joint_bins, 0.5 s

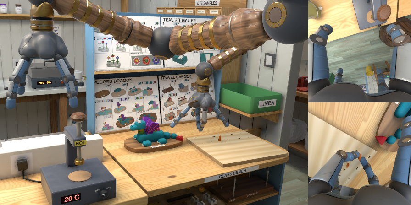R joints 65 88 -123 112 74 -61 101, 555 -376 962, 0 0 -100, 66 -75 0, 7, tips 0 -14 178, 139 0 164, 0 13 179, -137 0 165. L joints -24 76 70 98 -77 -111 20, 675 449 1257, 0 0 -100, 0 -100 0, 195, tips 0 110 179, 110 0 179, 0 -110 179, -110 0 179. Torso joints 521. Base. Camera -66 1056 1490, 51 -82 -26, -84 -54 4

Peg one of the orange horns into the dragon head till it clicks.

95 141 155 115 156 104 130 0 128 128 128 132 128 125 128 128 128 130 128 128 128 128 128 128 128 128 128 255 128 128 128 128 128 128 128 128 128 128 128 128 128 128 128 128
